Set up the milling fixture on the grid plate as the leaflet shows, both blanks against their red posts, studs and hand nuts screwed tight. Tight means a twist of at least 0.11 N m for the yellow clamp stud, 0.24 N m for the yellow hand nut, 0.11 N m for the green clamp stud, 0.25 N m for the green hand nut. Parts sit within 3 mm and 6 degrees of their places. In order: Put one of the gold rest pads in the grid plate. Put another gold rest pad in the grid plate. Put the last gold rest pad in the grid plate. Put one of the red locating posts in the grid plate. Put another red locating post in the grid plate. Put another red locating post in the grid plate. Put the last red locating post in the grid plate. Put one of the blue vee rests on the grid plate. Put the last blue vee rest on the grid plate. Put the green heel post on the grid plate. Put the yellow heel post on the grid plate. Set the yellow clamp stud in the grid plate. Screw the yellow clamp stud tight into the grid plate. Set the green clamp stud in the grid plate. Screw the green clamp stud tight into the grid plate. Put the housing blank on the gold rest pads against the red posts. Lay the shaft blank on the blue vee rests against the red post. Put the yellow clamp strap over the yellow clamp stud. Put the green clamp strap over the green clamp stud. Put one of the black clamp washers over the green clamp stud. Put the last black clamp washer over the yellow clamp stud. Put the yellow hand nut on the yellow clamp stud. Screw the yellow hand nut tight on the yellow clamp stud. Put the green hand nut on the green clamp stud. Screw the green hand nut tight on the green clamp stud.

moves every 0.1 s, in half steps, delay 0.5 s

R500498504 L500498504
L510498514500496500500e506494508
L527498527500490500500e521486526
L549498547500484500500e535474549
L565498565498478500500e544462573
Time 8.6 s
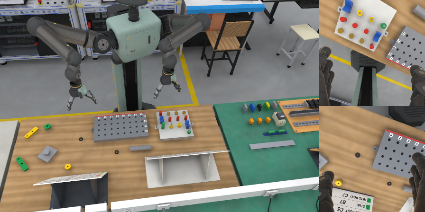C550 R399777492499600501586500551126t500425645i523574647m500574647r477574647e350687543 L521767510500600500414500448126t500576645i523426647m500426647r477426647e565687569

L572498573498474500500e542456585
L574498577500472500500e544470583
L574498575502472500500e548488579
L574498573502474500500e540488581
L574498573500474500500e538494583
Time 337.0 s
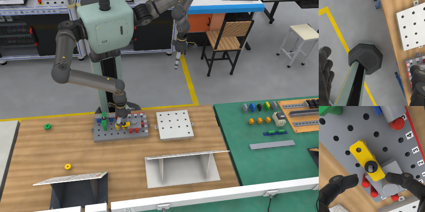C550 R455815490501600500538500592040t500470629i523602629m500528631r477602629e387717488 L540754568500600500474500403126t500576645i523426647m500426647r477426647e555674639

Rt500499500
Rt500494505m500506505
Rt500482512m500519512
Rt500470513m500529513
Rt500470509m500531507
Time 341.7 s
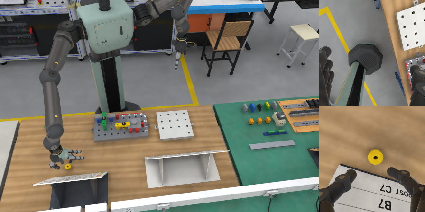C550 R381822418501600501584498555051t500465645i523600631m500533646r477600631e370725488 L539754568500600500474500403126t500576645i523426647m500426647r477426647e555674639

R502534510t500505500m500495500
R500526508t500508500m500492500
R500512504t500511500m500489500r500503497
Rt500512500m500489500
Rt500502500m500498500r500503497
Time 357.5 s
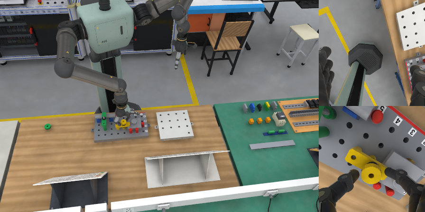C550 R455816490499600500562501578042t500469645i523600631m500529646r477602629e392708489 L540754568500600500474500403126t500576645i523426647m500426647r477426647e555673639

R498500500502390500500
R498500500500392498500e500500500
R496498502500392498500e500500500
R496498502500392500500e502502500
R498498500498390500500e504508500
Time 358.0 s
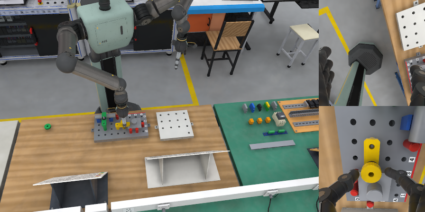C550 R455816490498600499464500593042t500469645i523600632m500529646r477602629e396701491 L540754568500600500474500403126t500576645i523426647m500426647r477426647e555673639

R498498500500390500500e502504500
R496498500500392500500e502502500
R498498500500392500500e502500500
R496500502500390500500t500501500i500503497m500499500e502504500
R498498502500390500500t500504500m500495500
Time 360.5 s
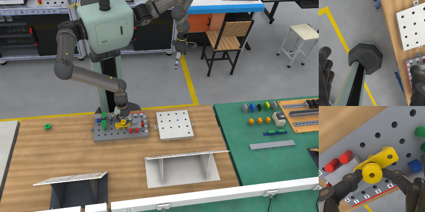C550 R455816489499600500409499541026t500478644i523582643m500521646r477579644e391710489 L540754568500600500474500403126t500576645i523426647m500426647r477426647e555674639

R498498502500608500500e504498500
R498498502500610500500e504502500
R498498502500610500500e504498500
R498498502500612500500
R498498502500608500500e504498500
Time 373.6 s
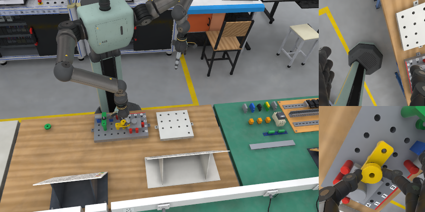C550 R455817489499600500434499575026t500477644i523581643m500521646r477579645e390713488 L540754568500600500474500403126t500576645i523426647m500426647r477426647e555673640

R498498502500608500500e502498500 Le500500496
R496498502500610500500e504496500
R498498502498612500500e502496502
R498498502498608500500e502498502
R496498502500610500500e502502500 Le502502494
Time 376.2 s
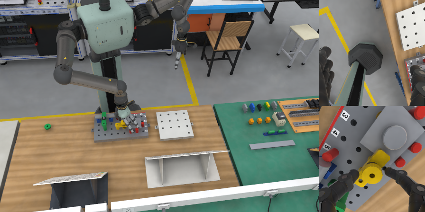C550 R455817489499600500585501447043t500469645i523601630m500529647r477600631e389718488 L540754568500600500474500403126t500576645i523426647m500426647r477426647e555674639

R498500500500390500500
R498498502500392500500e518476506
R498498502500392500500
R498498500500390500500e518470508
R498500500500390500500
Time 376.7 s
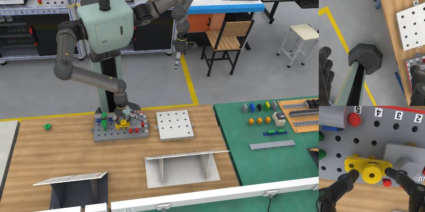C550 R455817489499600500589501545043t500469645i523602629m500529647r477602629e391711488 L540754568500600500474500403126t500576645i523426647m500426647r477426647e555674639

R498498500500390498500
R498498502500392500500e504490502
R496498502500390500500
R498498500500390500500e502502500
R498498500500392500500
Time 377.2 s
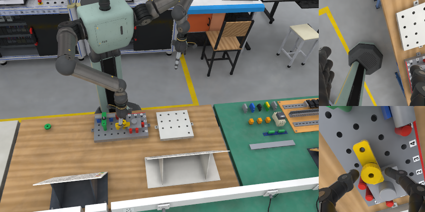C550 R455817489499600500507500600043t500469645i523602629m500529647r477602629e394704490 L540754568500600500474500403126t500576645i523426647m500426647r477426647e555674639

R498500502500390500500e502504500
R498498502500390500500
R496498500500392500500e502504500
R498498500500392500500e494510496
R496500502500392500500
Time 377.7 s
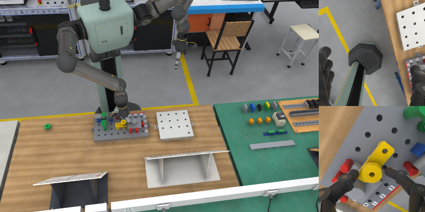C550 R455817489499600500418499557043t500469645i523602629m500529647r477602629e396701491 L540754568500600500474500403126t500576645i523426647m500426647r477426647e555674639

R496498500500390500500t500501500m500498500e504496502
R498498502500394500500t500505500m500495500e498508498
R498498502500400500500t500508500m500491500
R496498500500436500500t500511500m500490500
R498498500500476500500t500503500m500495499r500499501
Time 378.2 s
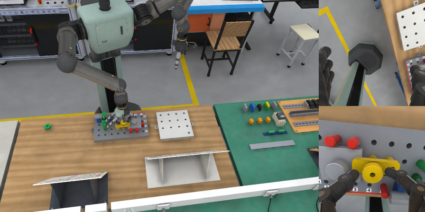C550 R455817489499600500409499458043t500469645i523602629m500529647r477602629e396701491 L540754568500600500474500403126t500576645i523426647m500426647r477426647e555674639

Rt500509497i500496503m500483494r500496504
Rt500518492i500494505m500469485r500494505
R498500502500508498500t500523489i500494505m500463480r500494505
R498498502500546498500i500494505m500464481r500494505
R498498502500588500500t500525490i500494505m500462481r500494505
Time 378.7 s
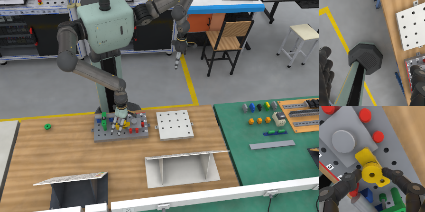C550 R455816489499600499467499406030t500476645i523602629m500523647r477602629e397700491 L540754568500600500474500403126t500576645i523426647m500426647r477426647e555674639

R498498502500608500500t500524490i500493504r500493505
R498498502500608500500i500493504
R498498502500608500500i500493504
R498498502500608500500i500493504r500497502
R498498502500610498500i500493504r500496502
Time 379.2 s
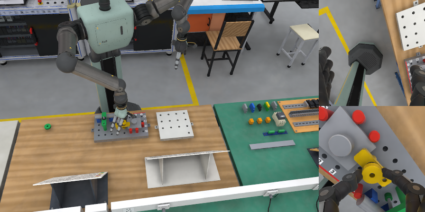C550 R455817489499600499445499416027t500477644i523595635m500522646r477595635e396701491 L540754568500600500474500403126t500576645i523426647m500426647r477426647e555674639

R496498502500608498500i500493504
R496498502500608500500
R498498502500608500500i500496502r500496502e498520500 Le500498496
R498498502500608500500
R496498502500608500500m500463481r500496502
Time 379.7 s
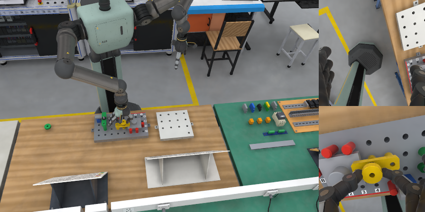C550 R455817489499600500400499504026t500477644i523584642m500522646r477588640e392709489 L540754568500600500474500403126t500576645i523426647m500426647r477426647e555674639

R496498502500610500500e498510500
R498498502500610500500r500497501e506498500
R498498502500610500500e504502500
R496498502500610500500r500497501e502500500
R496498502498608500500
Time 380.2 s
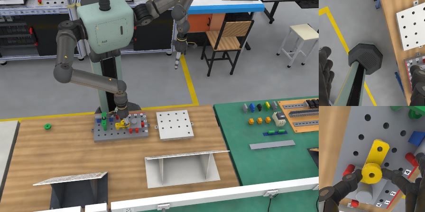C550 R455817489499600500452500588026t500477644i523578645m500521646r477582643e389716488 L540754568500600500474500403126t500576645i523426647m500426647r477426647e555674639

R498498502498610500500e506502500
R498498502500608500500e506498500
R498498500500606500500e504506500
R498498500500588500500e504496500 Le500496494
R498498500500570500500
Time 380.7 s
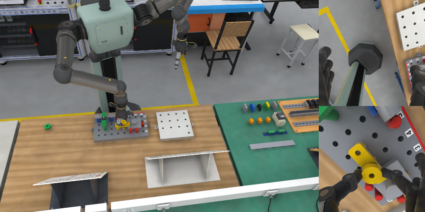C550 R455817489499600500551501586026t500477644i523578645m500521646r477578645e389717488 L540754568500600500474500403126t500576645i523426647m500426647r477426647e555674639

R498498500498558500500e504504500
R496498500498558500500
R496498500500556500500e502502500
R498500500500554500500e510490500
R498498500500534500500
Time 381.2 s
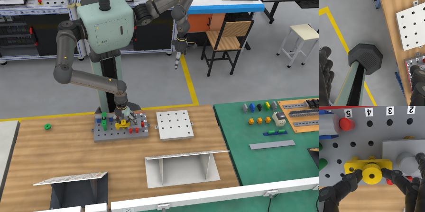C550 R455817490499600500599501513026t500477644i523578645m500521646r477578645e389717488 L540754568500600500474500403126t500576645i523426647m500426647r477426647e555674639

R496498502500514500500
hold
hold
Rt500519493m500471488
Rt500507498m500489497
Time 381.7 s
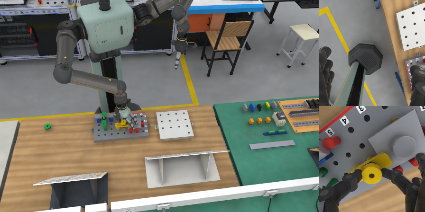C550 R455817489499600500593501464026t500477644i523578645m500521646r477578645e389717488 L540754568500600500474500403126t500576645i523426647m500426647r477426647e555674639

Rt500499500m500499500
Rm500500499
Rt500499500m500500499
Rt500499500
R498498500t500497500m500501500
Rt500494500i500508496m500505500r500508496
Rt500494500i500514492m500506500r500516491
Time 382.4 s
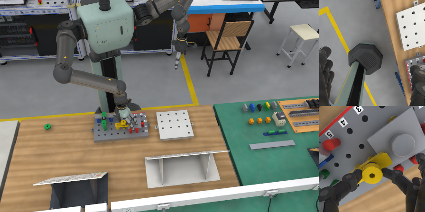C550 R455817490499600500593501462029t500476644i523578645m500523647r477578645e389717488 L540754568500600500474500403126t500576645i523426647m500426647r477426647e555674639

Rt500496500i500514492m500504500r500517490
Ri500513491r500515490
Ri500512492r500510493
Ri500509493r500507495
Rt500500501i500506495r500504497
R498494500
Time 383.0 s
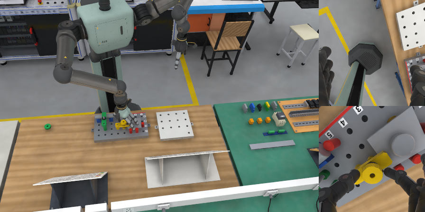C550 R455817489499600500592501461041t500470644i523587640m500529646r477588640e389717488 L540754568500600500474500403126t500576645i523426647m500426647r477426647e555674639

R498478500e506472502 Le500498498
R498460502i500501499e506450502
R498458502
R496466502t500498500m500502501
R496482502500498500500t500495500m500505501
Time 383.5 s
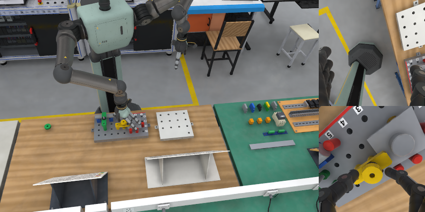C550 R455817489499600500592501461043t500469645i523601630m500529646r477602630e389717488 L540754568500600500474500403126t500576645i523426647m500426647r477426647e555674639

R498492500500496500500m500504500
hold
hold
R498500502
hold
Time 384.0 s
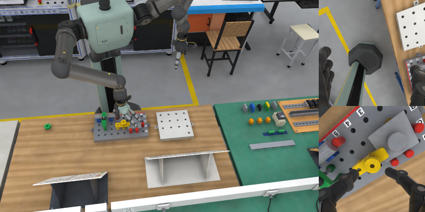C550 R455808490499600500592501461044t500468645i523602629m500530647r477602629e388709488 L540754568500600500474500403126t500576645i523426647m500426647r477426647e555673639

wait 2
B500498496
B498492484
B496484467
B494477452
B492471441
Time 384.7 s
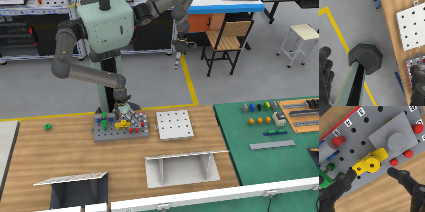C550 R455808490499600500593501463052t500464645i523602629m500534646r477602629e389708488 L540754568500600500474500403126t500576645i523426647m500426647r477426647e555673639

B491468436
B491468434
B492471440
B494477451
B496484465
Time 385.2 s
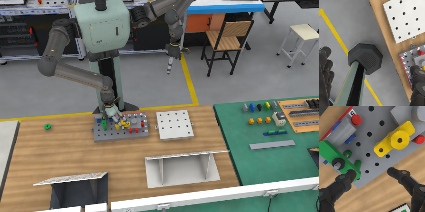C550 R433808484499600500588501453052t500464645i523602629m500534646r477602629e370708490 L526754553499600500463500407126t500576645i523426647m500426647r477426647e550673625

B498491480
hold
hold
hold
hold
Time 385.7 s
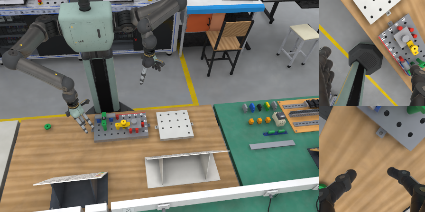C550 R387808482500600500576500435052t500464645i523602629m500534646r477602629e327708501 L492753529500600500444500417126t500576645i523426647m500426647r477426647e533673593

hold
R492496502
R478482504e486486504
R460472507e470464511
R430486511e442468519
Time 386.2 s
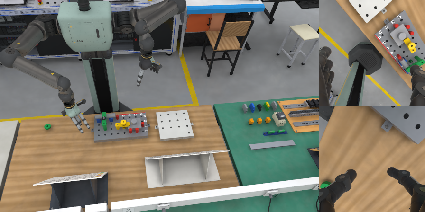C550 R384808482499600500574501433052t500464645i523602629m500534646r477602629e321708504 L491754527499600500442500418126t500576645i523426647m500426647r477426647e529673588

R406508516
R394522516
R396528514
R398534516500498500500
R400536516
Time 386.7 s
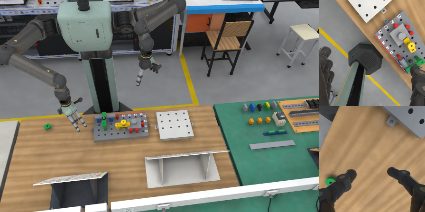C550 R378804483499600500574501433052t500464645i523602629m500534646r477602629e317704505 L490754527500600500442500418126t500576645i523426647m500426647r477426647e529673588

R400538514
R408540514
R430540513
R454536509
R476520504
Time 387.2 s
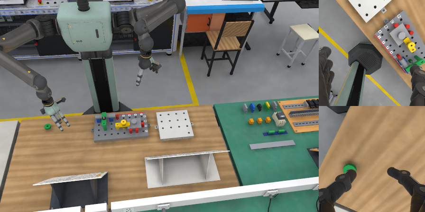C550 R350812487500600500575500434052t500464645i523602629m500534646r477602629e295706514 L490754527500600500442500418126t500576645i523426647m500426647r477426647e529673588

hold
hold
hold
hold
hold
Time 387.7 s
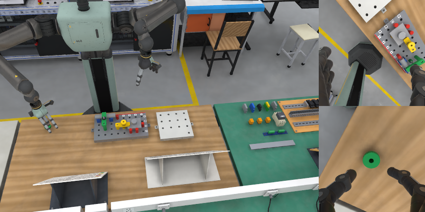C550 R332822490500600501575500434052t500464645i523602629m500534646r477602629e280712524 L490753527500600500442500418126t500576645i523426647m500426647r477426647e529673588

R502500502
hold
hold
hold
R502518502t500499500m500501500
R504536502t500498500m500502500
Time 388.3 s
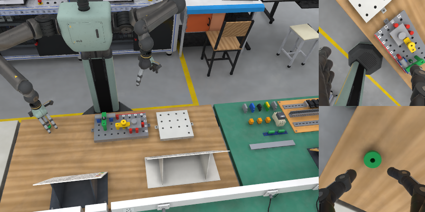C550 R332823490500600500575500434052t500464645i523602629m500534646r477602629e280713525 L490754527500600500442500418126t500576645i523426647m500426647r477426647e529673588

R504542504
R504538502t500502500m500498500
R500532504t500506500m500494500
R500526504t500510500m500491500
R500514502t500512500m500489500
R500504502t500505500m500496500e496514504
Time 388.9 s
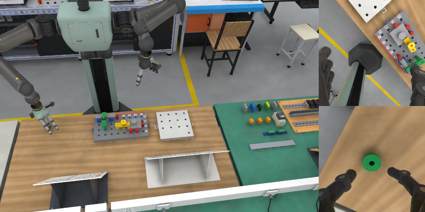C550 R332827490500600500575500434053t500464645i523602629m500534646r477602629e281715524 L490754527500600500442500418126t500576645i523426647m500426647r477426647e529673588

Rt500505498i500499502m500493498r500499501
Rt500510497i500496504m500484495r500497503
Rt500516494i500494505m500475490r500494505
Ri500492506m500476491r500493506
R500496502t500517494i500492506m500475491r500494505
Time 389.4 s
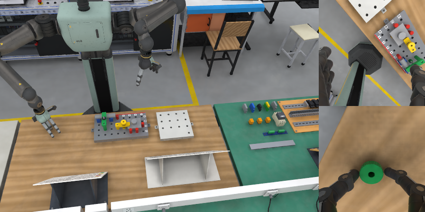C550 R333835490500600500575500434038t500471645i523602629m500527646r477602629e283719522 L490754527500600500442500418126t500576645i523426647m500426647r477426647e529673588

R500482502i500495503r500494505
R504466502t500517495r500494504
R522456502i500501499r500495503
R544450503i500503498r500496502
R572450507r500495503
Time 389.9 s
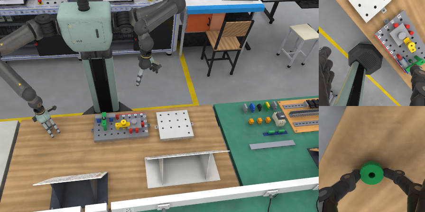C550 R333835490500600500575500434033t500474644i523595636m500525646r477597634e282721523 L490754527500600500442500418126t500576645i523426647m500426647r477426647e529673588

R588456506r500494504e557480457
R594460506e567480455
R598460508e571484457
R596462510i500502498r500500499e573486460
R594462508e577486464
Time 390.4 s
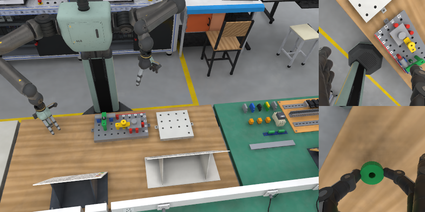C550 R337826491500600500575500434033t500474644i523585642m500525646r477589640e283717522 L490753527500600500442500418126t500576645i523426647m500426647r477426647e529673588

R596462506r500500499e579484466
R598464508r500496502e583484470
R598468508r500494503e594468476
R598472508e596468482
R598472508e594480488
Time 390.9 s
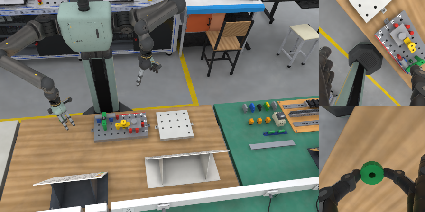C550 R363815492499600500575501434033t500474644i523586642m500525646r477583644e300713511 L490754527500600500442500418126t500576645i523426647m500426647r477426647e529673588

R598472508e594478494
R594474508e598468502
R596476508e596478506
R592482506e588498508
R582494506e578506510
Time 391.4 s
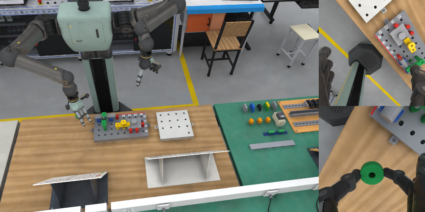C550 R389807493499600500575501434033t500474644i523583643m500525646r477578645e325706503 L490754527500600500442500418126t500576645i523426647m500426647r477426647e529673588

R552518505
R518536504
R500526502
R496506502
hold
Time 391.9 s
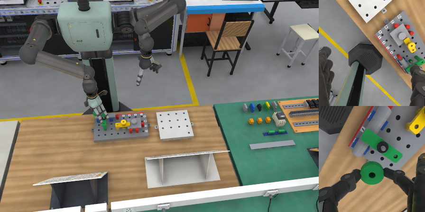C550 R416800494498600500575501434033t500474644i523583643m500525646r477578645e350701504 L490754527500600500442500418126t500576645i523426647m500426647r477426647e529673588

hold
hold
R498504502
R496508502
R496510502
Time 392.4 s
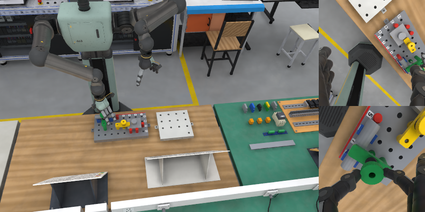C550 R423806494499600500575501434033t500474644i523583643m500525646r477578645e358705505 L490754527500600500442500418126t500576645i523426647m500426647r477426647e529673588

R496510502
R498510502
R498508502
R498510502
R498510502
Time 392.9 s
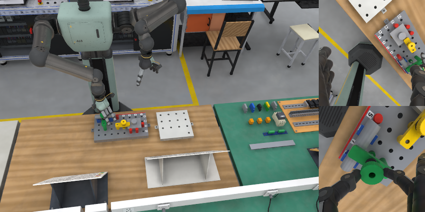C550 R424807495499600499575501434033t500474644i523583643m500525646r477578645e358706505 L490754527500600500442500418126t500576645i523426647m500426647r477426647e529673588

R498498502
hold
hold
hold
hold
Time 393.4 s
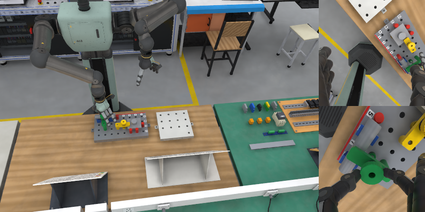C550 R424810495499600500575501434033t500474644i523583643m500525646r477578645e359708505 L490754527500600500442500418126t500576645i523426647m500426647r477426647e529673588

hold
Rt500513496i500505497m500479493
Rt500505499i500502499m500492498
Rt500499500i500499500m500500501
Ri500499501m500501500
hold
Rt500499500m500501500
